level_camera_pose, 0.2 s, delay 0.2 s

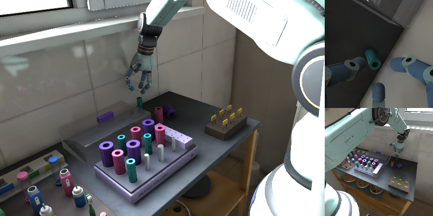R -114 397 953, -25 97 6, -69 -22 69, 36, tips 0 -26 146, 22 12 146, -23 13 146. Base. Camera 1272, -2 46 89, 100 5 0
R472599488475597506431478569036t500500500i500500500m500500500 B500500500

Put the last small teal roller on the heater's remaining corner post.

R471606492473596507431476569036i499500499
